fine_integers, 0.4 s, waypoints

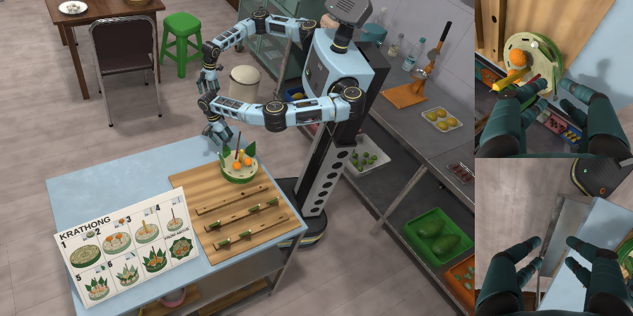R 516 -264 952, 5 17 -98, -59 80 11, 36, tips 19 -26 131, 19 26 131, -19 26 131, -19 -26 131. L 487 52 929, -33 16 -93, 65 -67 -35, 18, tips 19 17 131, 19 -17 131, -19 -17 131, -19 17 131. Base. Camera 749 1115 2076, -20 -63 -75, -98 18 11
51644,-26364,95183,-9368,28889,2255,3570,1858,-2618,13125,1857,2572,13083,-1857,2571,13092,-1857,-2595,13088,48672,5160,92885,-26197,-10909,3488,1785,1871,1681,13065,1857,-1724,13117,-1857,-1705,13113,-1857,1710,13092,0,0,0

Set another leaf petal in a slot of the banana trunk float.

51647,-26276,95213,-9371,28892,2231,3609,1858,-2628,13052,1857,2637,13069,-1857,2529,13090,-1857,-2540,13108,50797,9976,97485,-23150,-19151,2398,1800,1871,1766,13068,1857,-1734,13112,-1857,-1708,13110,-1857,1764,13092,2,7,-2
